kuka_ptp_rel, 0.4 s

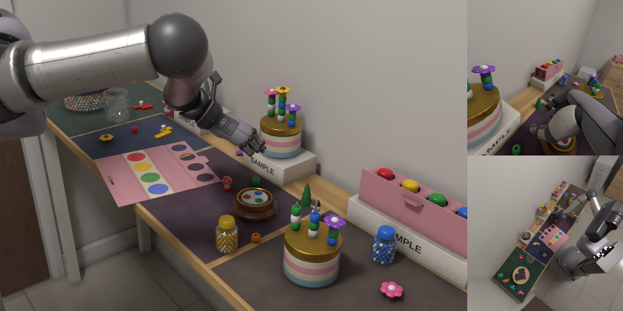R joints 108 27 50 116 43 80 -1, 535 -68 120, 56 27 -78, 44 -90 0, 13, tips 13 21 105, 13 58 105, 5 37 62, -8 34 55. Torso joints 798. Base. Camera 151 -949 609, 31 82 -47, 94 -35 1

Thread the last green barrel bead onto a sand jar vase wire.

PTP_REL {A1 -7.60, A2 -6.26, A3 -1.02, A4 -7.82, A5 -0.45, A6 1.16, A7 5.32}
GRIP(13.5)
